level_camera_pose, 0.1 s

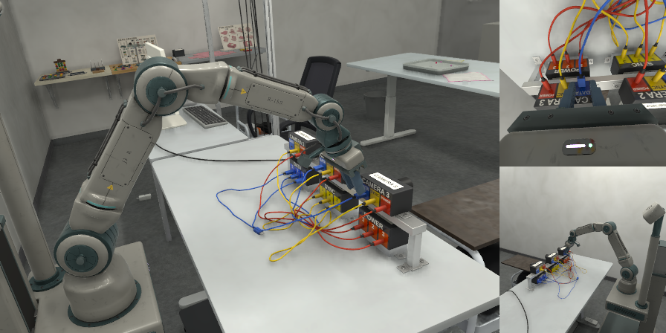R 222 451 860, 36 92 14, -37 0 93, 27. Base. Camera 609, -4 40 92, 100 9 0
R555613465536592514463500593027 B500500500

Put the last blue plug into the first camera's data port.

R545608468537592511472500596027
